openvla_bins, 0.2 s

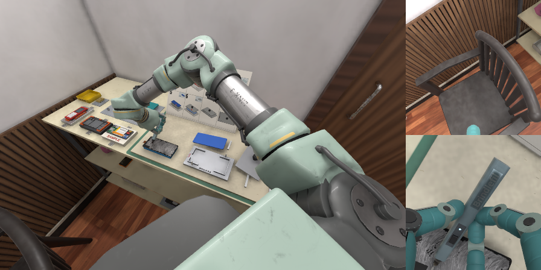R -202 -46 703, 16 17 97, 93 31 -21, 9, tips 0 -19 146, 6 7 143, -6 7 144. L -588 220 123, -60 -1 80, 58 -70 43, 142, tips 0 82 147, 71 -41 147, -71 -41 147. Base. Head -33 47. Camera 577, 0 -68 -73

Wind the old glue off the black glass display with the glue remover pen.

131 129 127 128 128 128 0 128 128 128 128 128 128 128 128 128 128 128 128 128 128 128 255 128 128 128 128 128 128 128 128 128 128 128 128 128 128
